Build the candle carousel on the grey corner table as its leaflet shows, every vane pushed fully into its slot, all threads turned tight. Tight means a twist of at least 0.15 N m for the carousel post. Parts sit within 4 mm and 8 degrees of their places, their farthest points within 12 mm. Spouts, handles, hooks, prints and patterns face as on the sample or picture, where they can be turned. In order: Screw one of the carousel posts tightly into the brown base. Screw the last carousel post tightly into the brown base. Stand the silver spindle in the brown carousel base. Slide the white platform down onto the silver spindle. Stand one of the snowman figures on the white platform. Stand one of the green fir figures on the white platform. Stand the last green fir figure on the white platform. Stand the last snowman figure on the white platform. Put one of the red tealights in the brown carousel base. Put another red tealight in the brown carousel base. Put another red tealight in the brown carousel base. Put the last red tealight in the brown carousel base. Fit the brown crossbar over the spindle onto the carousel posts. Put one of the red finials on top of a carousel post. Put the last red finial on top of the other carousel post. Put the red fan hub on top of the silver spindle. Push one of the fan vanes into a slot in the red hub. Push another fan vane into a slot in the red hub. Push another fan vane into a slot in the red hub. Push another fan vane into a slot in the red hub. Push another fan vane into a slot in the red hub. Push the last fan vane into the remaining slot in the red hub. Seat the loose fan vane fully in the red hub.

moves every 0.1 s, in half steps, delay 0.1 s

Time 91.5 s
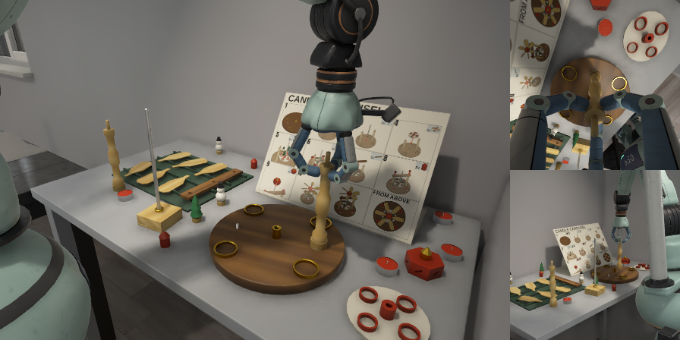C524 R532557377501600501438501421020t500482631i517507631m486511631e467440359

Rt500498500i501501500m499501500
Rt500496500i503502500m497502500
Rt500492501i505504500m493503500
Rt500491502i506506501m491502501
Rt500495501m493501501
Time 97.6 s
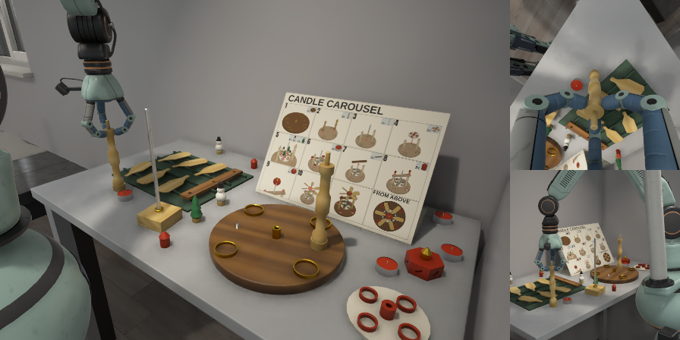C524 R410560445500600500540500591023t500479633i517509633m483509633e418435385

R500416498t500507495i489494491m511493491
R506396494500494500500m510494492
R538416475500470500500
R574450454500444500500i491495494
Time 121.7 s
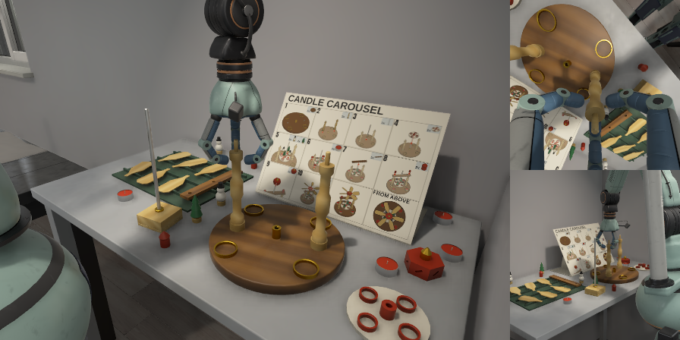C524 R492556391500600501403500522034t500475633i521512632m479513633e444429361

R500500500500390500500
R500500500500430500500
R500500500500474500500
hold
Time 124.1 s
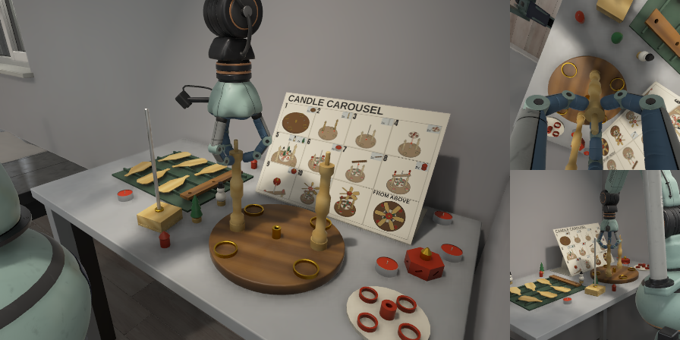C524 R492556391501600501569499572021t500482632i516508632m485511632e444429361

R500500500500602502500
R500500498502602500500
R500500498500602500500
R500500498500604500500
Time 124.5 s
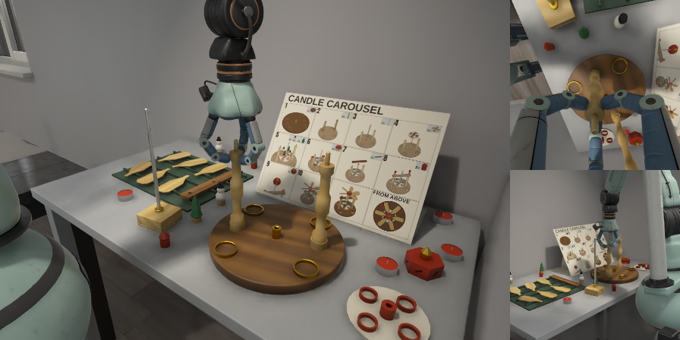C524 R492556391500600500600500504021t500482632i516508632m485510632e444429361

R500500498500604500500
R498500500502604500500
R498500500502604500500i492498496
R500500498500604500500
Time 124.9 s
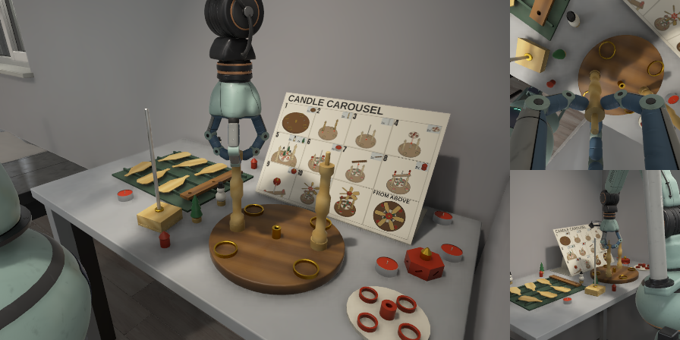C524 R492556391500600501573500432021t500482632i516508632m485510632e444429361

R500500500500602500500
R498500500500604500500
R498500500500604500500
R500500500500602500500
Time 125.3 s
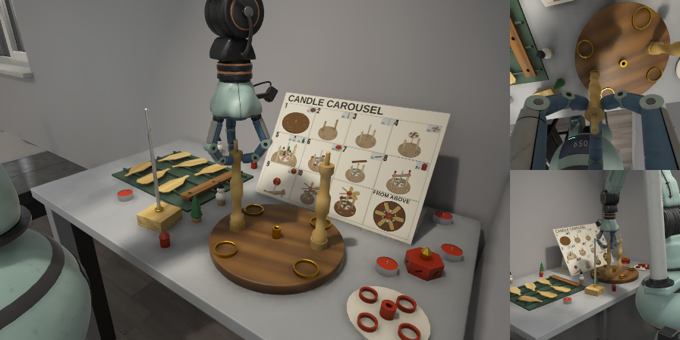C524 R492556391500600501505501400021t500481632i516508632m485510632e444429361

R500500500500602500500
R500500500500602500500
R500500500500596500500
R500500500500560500500
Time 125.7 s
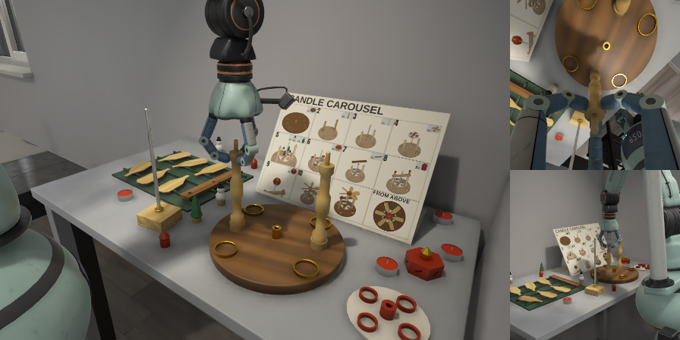C524 R492556391500600501435500424021t500481632i516508632m485510632e444429361

Ri492499496
Rt500504497i493500497m507494495
Rt500503498i494501498m505495496
Ri496500498m504496497
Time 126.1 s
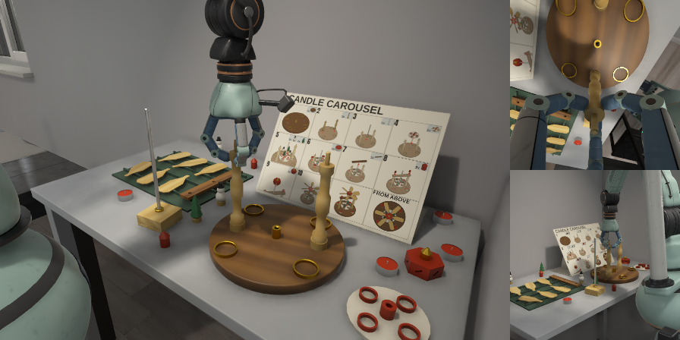C524 R492556391500600501428500430021t500481632i516509632m485510632e444429361

Rt500501500i499500500m502499499
R500500500500492500500t500499500i501500500m500501500
R500500500500452500500t500497500i503501500m498502500
R500500500500408498500t500495500i504502500m496502500
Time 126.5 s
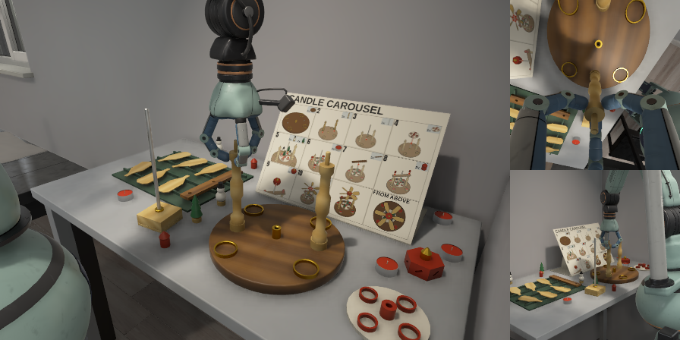C524 R492556391500600501440500420024t500480632i517509632m483511633e444429361

R500500500500386498500t500494500i505503500m495502500
R498500500500380500500t500497500
R500500500498382500500i502502500
R500500500500380500500m499500500
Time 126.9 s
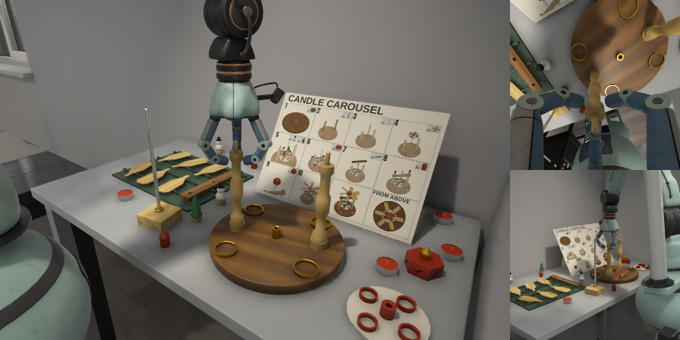C524 R492556391501600500523500403034t500475632i522512633m479513633e444429361

R500500500500382500500t500500501
R500500498500382500500
R500500500500380500500
R500500500500382500500
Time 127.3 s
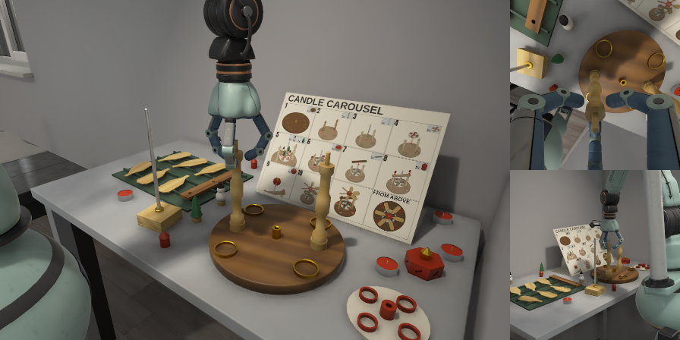C524 R492556391501600501590500457034t500475633i522513633m478513633e444429361

R500500500498382500500
R500500500498380500500
R500500500500380500500
R500500500500384500500
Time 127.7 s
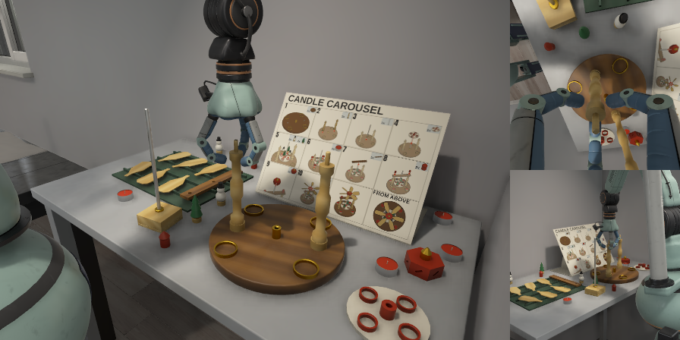C524 R492556391501600501590499544034t500475633i522513633m478513633e444429361

R500500500500382500500
R500500500500382500500
R500500500498382500500
R500500500498382500500
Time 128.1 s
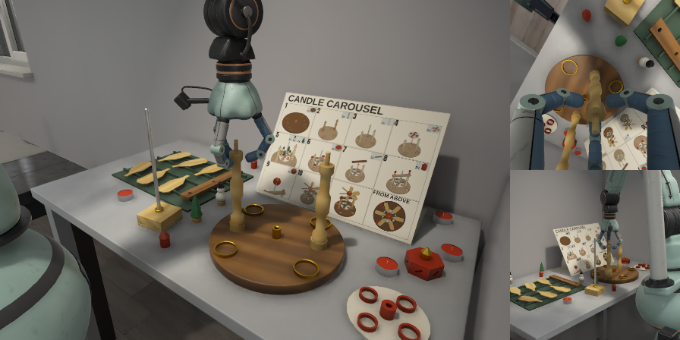C524 R492556391501600501524499597034t500475633i522513633m478513633e444429361

R500500500500380500500
R500500500500380500500
R500500500500380500500
R500500500500380500500
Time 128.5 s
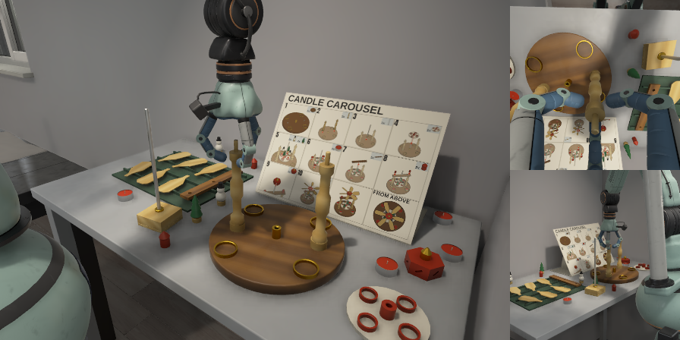C524 R492556391500600501439500579034t500475633i522513633m478513633e444429361

R500500500500380500500
R500500500500382500500
R500500500500380500500
R500500500500390498500
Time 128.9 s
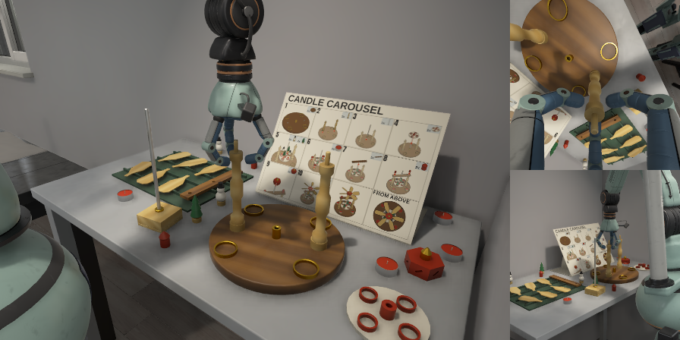C524 R492556391500600501400500502034t500475633i522513633m478513633e444429361

R500500500500432498500
R500500500500476500500
hold
hold
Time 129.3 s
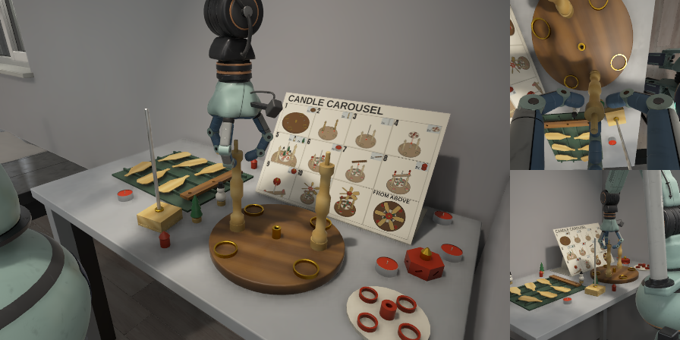C524 R492556391500600501404500471034t500475633i522513633m478513633e444429361

Rt500505500i496498500m504497500
hold
Rt500505500i496498500m504497500
R500500500500508500500t500504500i496497500m505497500
R500500500500546500500i496497500m505497500
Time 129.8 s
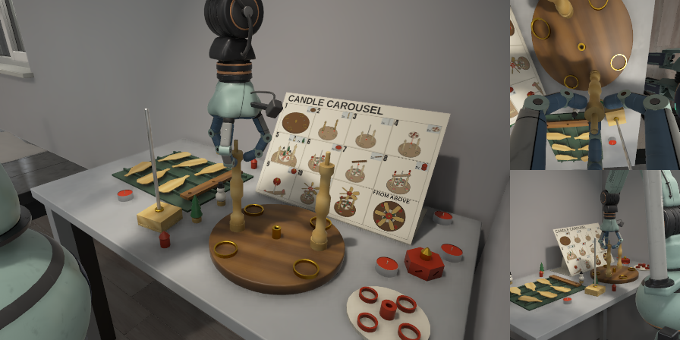C524 R492556391500600501404501472025t500480633i518511633m482510633e444429361

R500500500500586500500t500498499i496497500m500500499
R500500500500606500500t500500499i498500499m502498498
R500502500500612500500t500503497i495499497m505496496
R500502500500610500500t500506496i493497494m509494494
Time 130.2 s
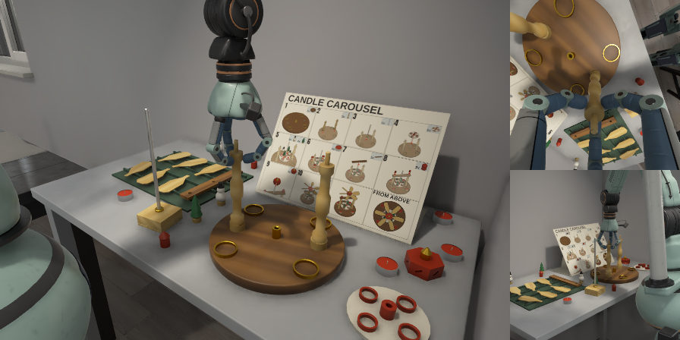C524 R492556391501600501406500535023t500480633i516509633m483510633e444429361

R500500500500610500500t500506497i492496495
R500500500500608500500
R500500498500610500500
R500500498500610502500
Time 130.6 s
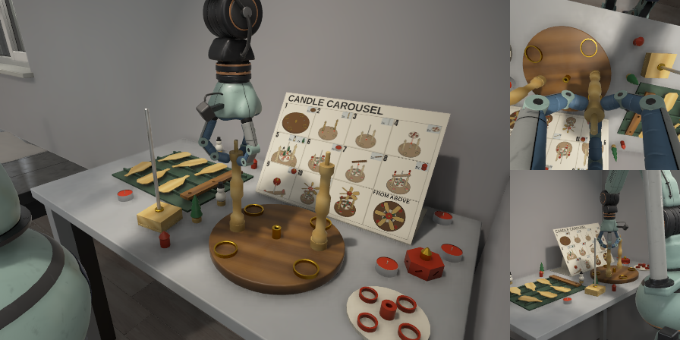C524 R492557392501600500462500592021t500481632i516508632m485510632e444429361

R500500498502612502500m508494495
R500500498500612500500
R500500498500610500500
R500500500500610500500
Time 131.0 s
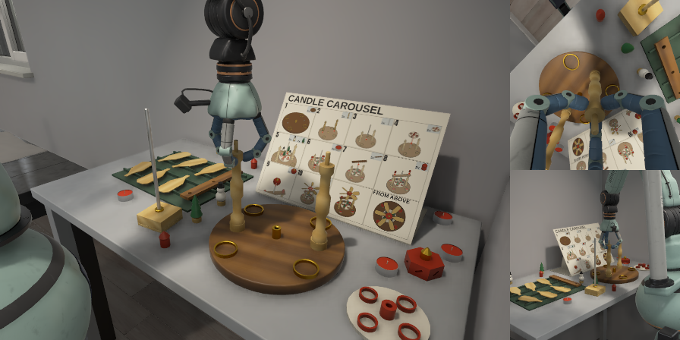C524 R492557392500600500543500590021t500482632i516508632m485510632e444429361

R500500498500610500500
R500500498500610500500
R500500498502610500500
R500500498502610500500
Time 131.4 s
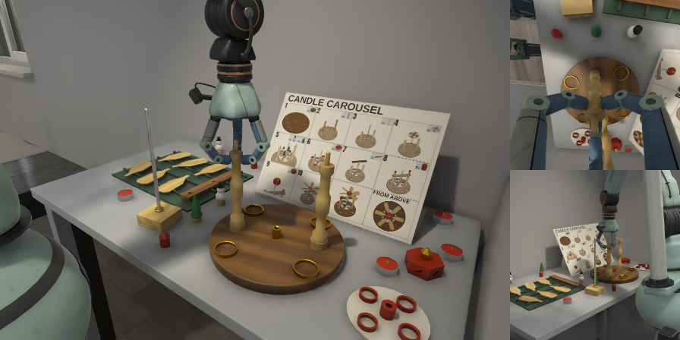C524 R492557392500600500595500530021t500481632i516508632m485510632e444429361

R498500500500610500500
R498500500500612500500
R500500498500610500500
R498500500500610500500
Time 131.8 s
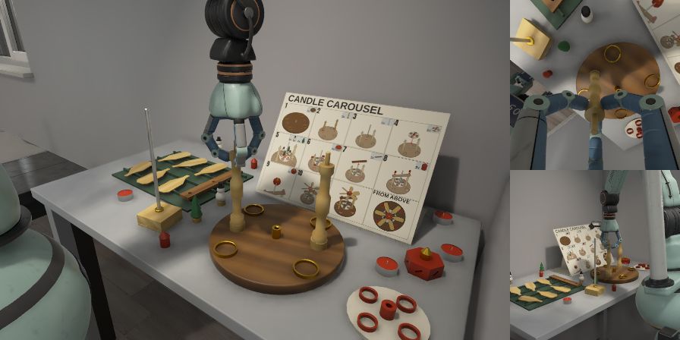C524 R492557391500600501586500449021t500481632i516508632m485510632e444429361

R498500500500610500500
R500500500500610500500
R500500500500612500500
R500500500500612498500
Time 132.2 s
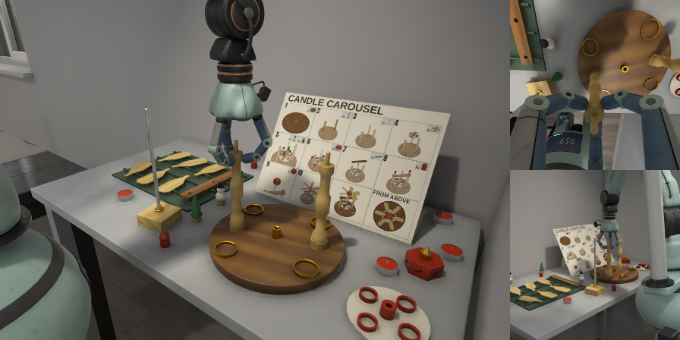C524 R492557391500600500521500402021t500481632i516508632m485510632e444429361

R500500500500610498500
R500500500500610500500
R500500500500604500500
R500500500500566500500t500503498i493501497m503493497
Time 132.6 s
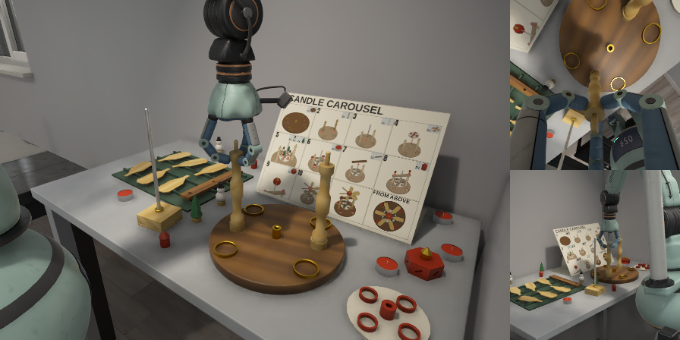C524 R492557391500600501443501418021t500481632i517506632m487512632e444429361

R500500500500524500500i493503497m502491497
R500500500500496500500t500504498i492503497
Ri493500497m503490496
R500500502500498500500i494499497
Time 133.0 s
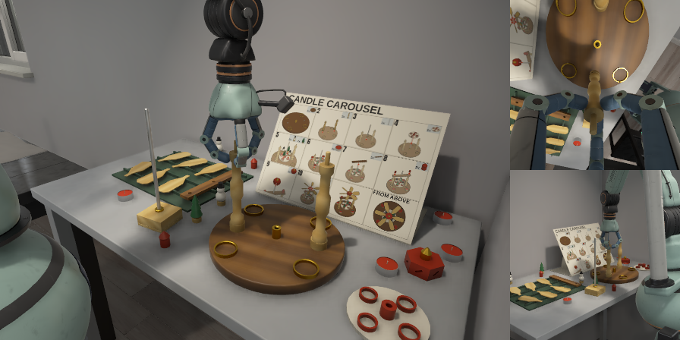C524 R492557391501600501431501428021t500480632i515509632m486511632e444429361

hold
hold
Rt500504498i496499498m504495497
R500500502500492500500t500502499i498500499m501497499
R500500502500452500500t500499500i501500500m499500500
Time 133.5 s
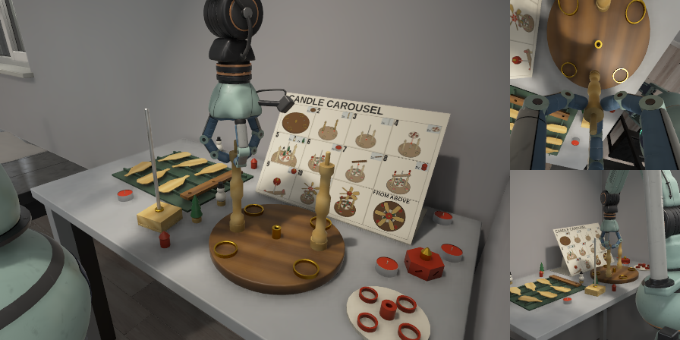C524 R492557391501600501432501426021t500480632i515509632m486511632e444429361

R500500502498408500500t500497500i502501500m497501500
R500500502498388500500t500495500i504502500m496503500
R500500500500392500500
R500500500500432500500i503501500
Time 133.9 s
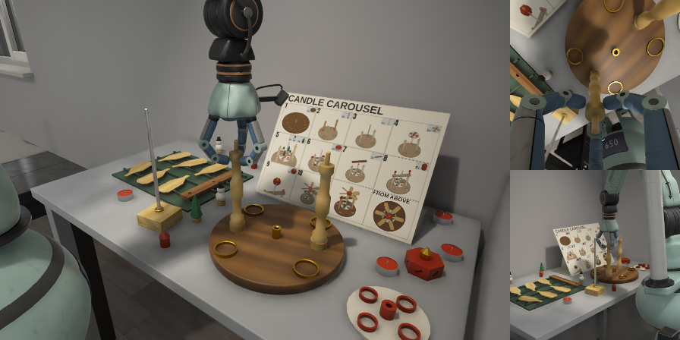C524 R492557392501600500501500400030t500476632i518511632m482513632e444429361

R500500500500476500500m498501500
Ri502501500m498499500
Rm498499500
Rt500506500i496498500m503496500
R500500500500502500500i496498500
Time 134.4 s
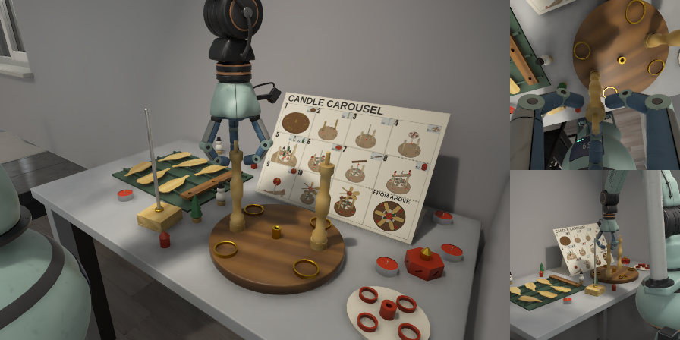C524 R492557392501600500511500401033t500475632i521512632m479513632e444429361

Ri496498500m504497500
R500500500500506500500t500503500i496497500m504497500
R500502500500512500500t500500501i501500500m504497500
R500502500500516500500t500502498i495497497m505497497
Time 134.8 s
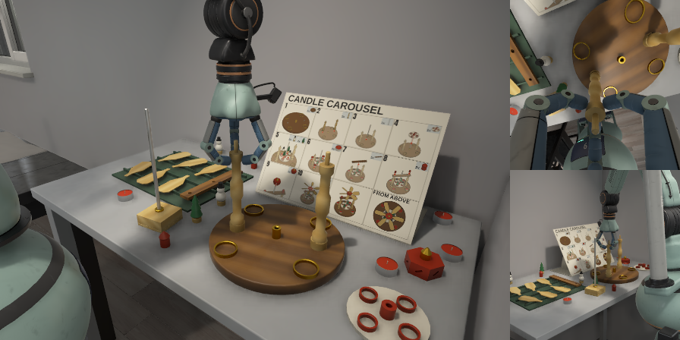C524 R492557392501600500508500400023t500481633i517510633m483510633e444429361

R500504500500516500500t500510493i485492489m514492489
R500504500500516500500t500516488i478488481m521488481
R500502500500516500500t500512492i483491487m516490487
R500500500500516500500t500512492i482491487m516489487
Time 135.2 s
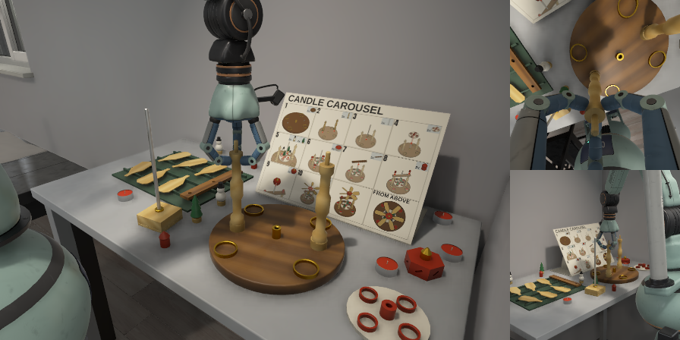C524 R492557391501600500496500400019t500482631i516508631m486510631e444429361

R502502500500516500500t500514491i480490485m517487485
R502502500500516500500t500515490i477489483m519486483
R502504500500516500500t500516489i476489481m520485481
R502504500500512500500
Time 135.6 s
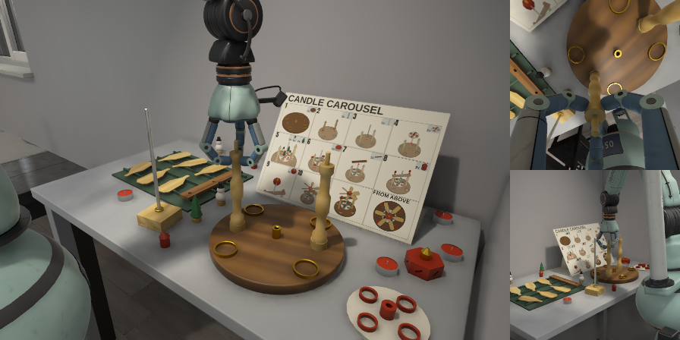C524 R492557391501600500484501401019t500482630i516507630m487510630e445429362

R502502500500508500500m519484482
R502502500500506500500
R502504500500506500500
R502504500500506500500
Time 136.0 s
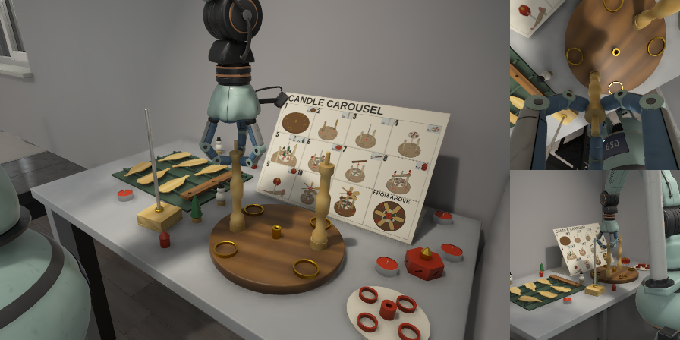C524 R492558391501600500479501402019t500482630i516507630m487510630e444429362

R502502500500508500500
R502502500500508500500
R500500500500496500500
Ri475490481m518483482
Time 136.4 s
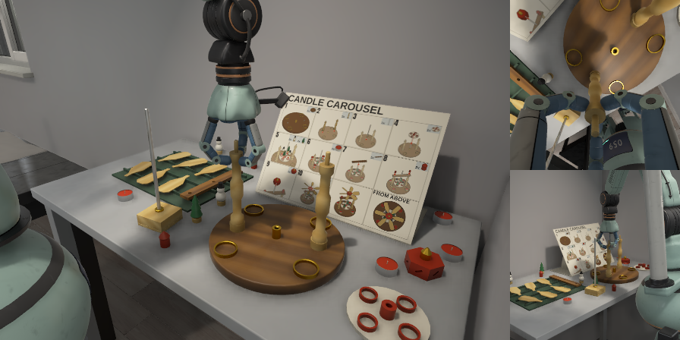C524 R492557391501600500475501403019t500482630i516507630m487510630e444429361

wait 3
R502502500
R502502500500502500500
R500504500500506500500
R500504500500512500500
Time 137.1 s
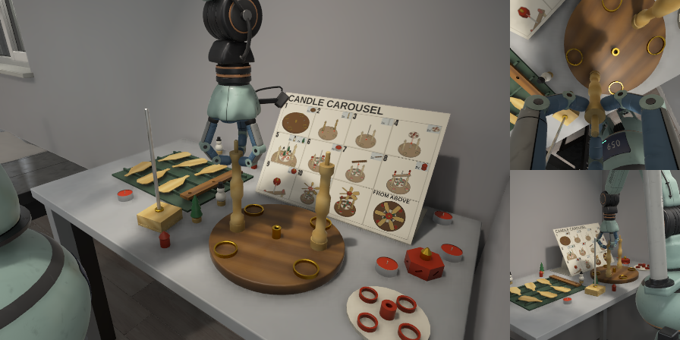C524 R492558391501600501477501403019t500482630i516508630m487510630e444429361

R500502500500514500500
R500504500500516500500
R502504500500514500500i475491481m518482482
R502502500500512500500
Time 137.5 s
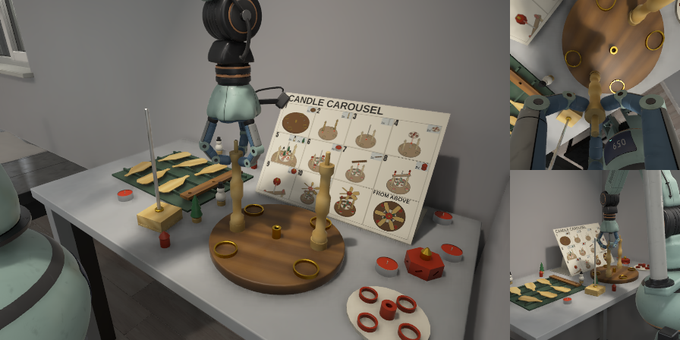C524 R492558391501600501468501405019t500482630i516508630m487510630e444429361

R500504500500508500500
R500500500500496500500
hold
hold
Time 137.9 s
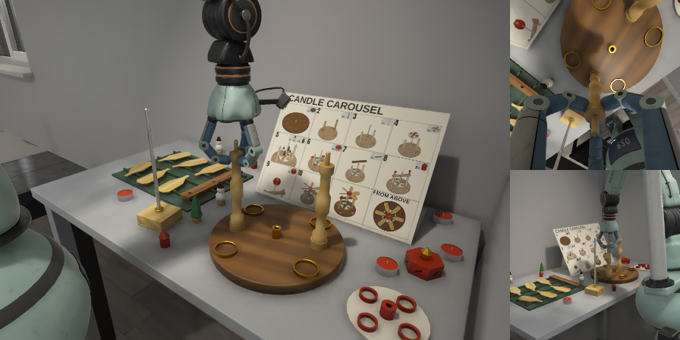C524 R492557391501600501468501405019t500482630i516508630m487509630e444429361

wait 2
Rt500509495i486495492m511491492
Rt500499500i499500500m501500500
Rt500498500i501501500m499501500
Rt500496500i502502500m497501500
Rt500493501i505504500m492503500
Rt500492502i506505501m491503501
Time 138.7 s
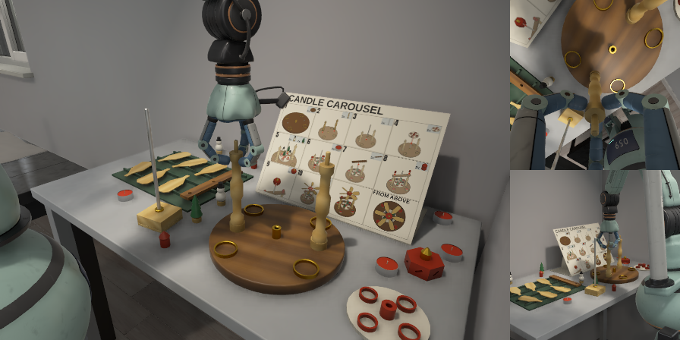C524 R492557391501600501467501405025t500479631i518509631m484511631e444429361

Rt500495501
Ri502502501m497501501
hold
hold
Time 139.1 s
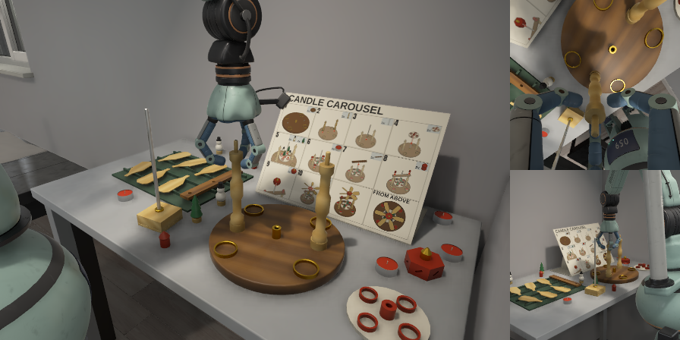C524 R492558391501600501467501406038t500472632i523513632m477514632e444429361

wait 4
R500490500
R500474500
R498454504
R493434508
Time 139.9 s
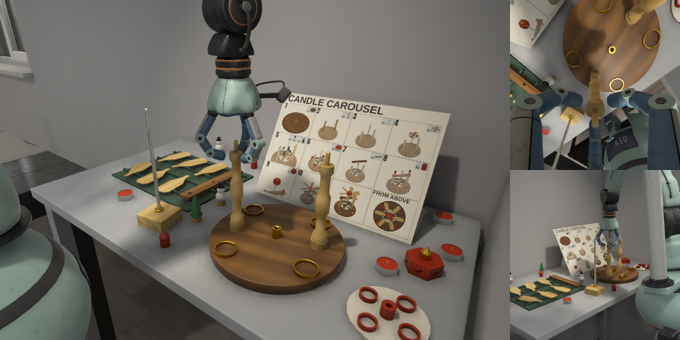C524 R492552392501600501467501406038t500472632i523513632m477514632e441427359

R476436522
R455458543
R450478548
R463488539
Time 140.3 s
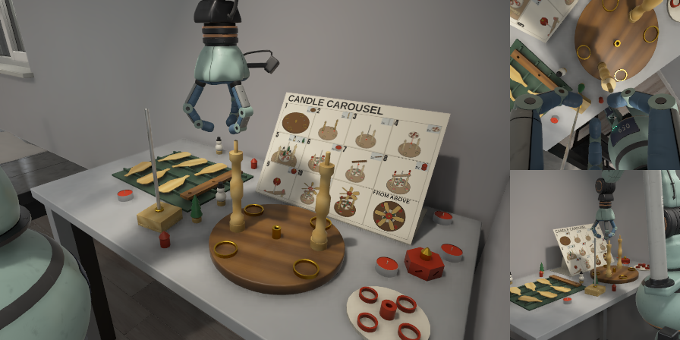C524 R484542399502600500467501406038t500472632i523513632m477514632e433424356

R478494522
R491498509
hold
hold
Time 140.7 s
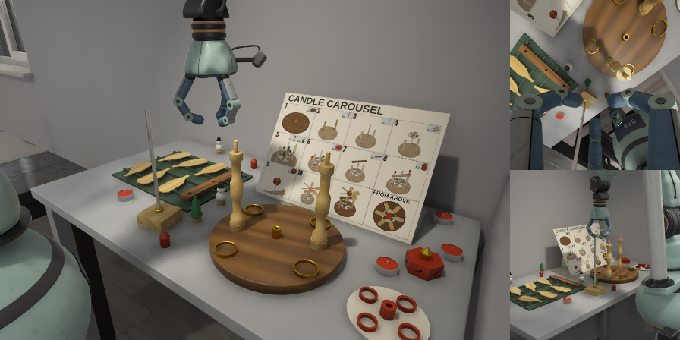C524 R481541402501600501467501406038t500472632i523513632m477514632e432424356

B499500500
B490501500
B475502500
B462503500
B457503500
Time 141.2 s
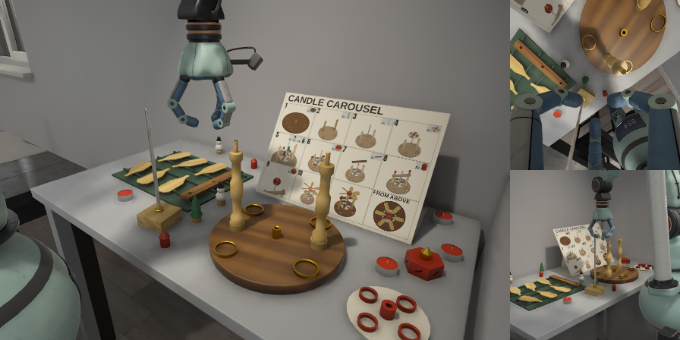C524 R476541395501600500467501406038t500472632i523513632m477514632e426424349

B461503501
B476502501
hold
hold
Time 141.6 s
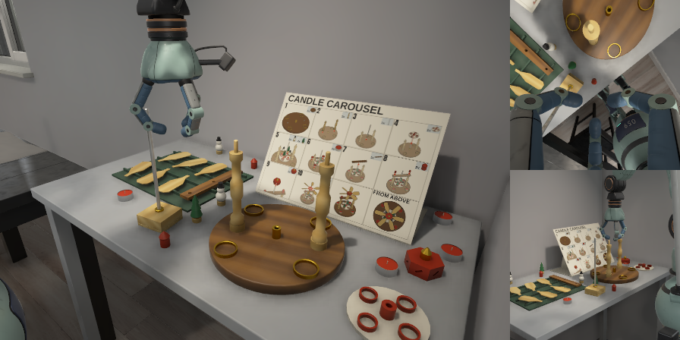C524 R468541385501600501467501405038t500472632i523513632m477514632e419424339

hold
hold
hold
hold
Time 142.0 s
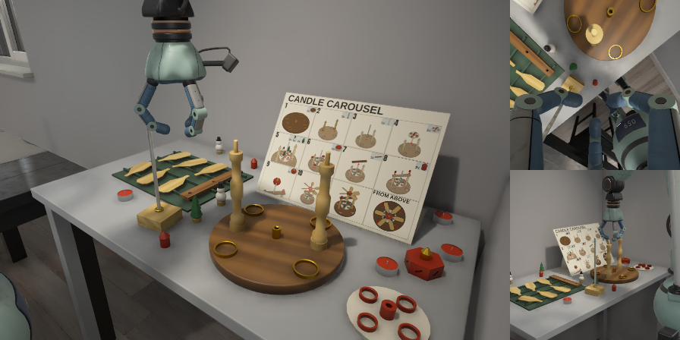C524 R469541386501600501467501405038t500472632i523513632m477514632e419424340

hold
R485490515500492500500t500506500i496498500m503498500
R466478529500482500500
R448466548500470502500t500506500i496498500m504498500
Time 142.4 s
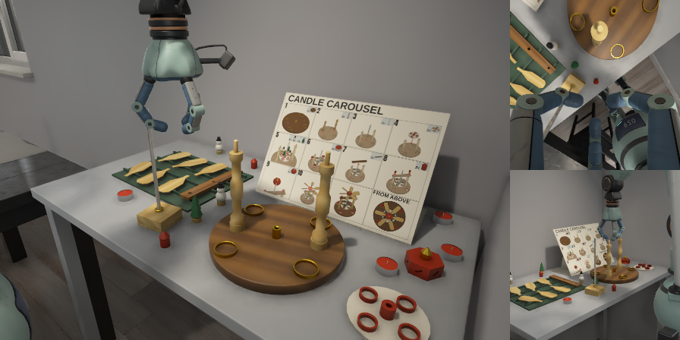C524 R465539389501600501473501404032t500477632i521512632m479513632e417423339

R435454563500462502500i496498500m504498500
R431446567500458502500t500500499i497498499m502498499
R435448559500460502500t500506496i490494494m510494494
R457484539500472502500t500501499i497498498m503498498
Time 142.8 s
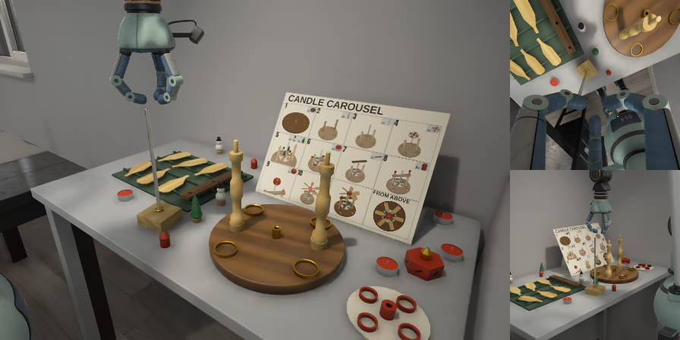C524 R451528403501600500503500400023t500480631i516509631m483510631e413422338

R481518519502484502500t500506497i492495495m509495495
R496522506t500499502i501501502m499500502
R500508502t500498503i505503504m496502504
R500502500500500500500
